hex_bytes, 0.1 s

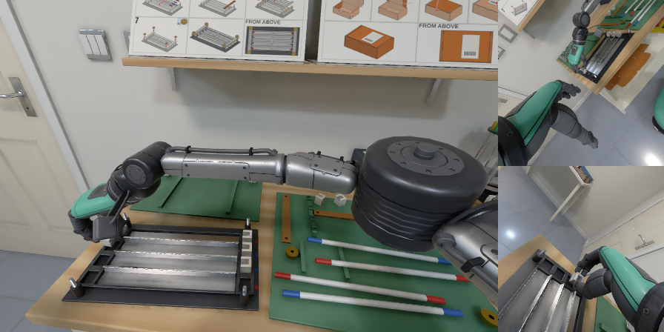R -276 332 294, -15 98 16, -99 -15 1, 13, tips 15 32 124, 23 61 125, 6 60 125, -10 42 56, -22 42 51. L -403 187 47, -1 100 0, -42 -1 -91, 96, tips 15 12 123, 21 -106 124, 4 -106 125, -13 -107 122, -28 -104 102. Base. Head -6 14. Camera 1198, 1 49 87, 100 -3 0

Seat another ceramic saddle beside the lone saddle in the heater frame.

8067F98078098047E1FFD800800800800800800800800800800800800800800800800800800800800800000800800800800800800800800800800800800800800800800800800800800
